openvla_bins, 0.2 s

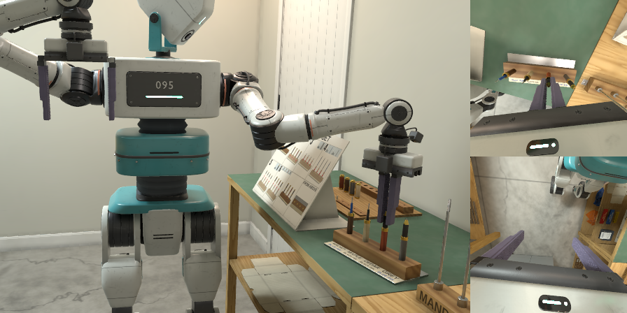R -352 -95 1043, -3 98 21, 98 -1 20, 128. L 365 150 1113, -3 98 20, 67 17 -72, 11. Base. Camera 486, 3 -98 -21

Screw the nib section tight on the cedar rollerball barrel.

128 128 128 128 128 128 255 128 128 128 125 204 144 0 128 128 128
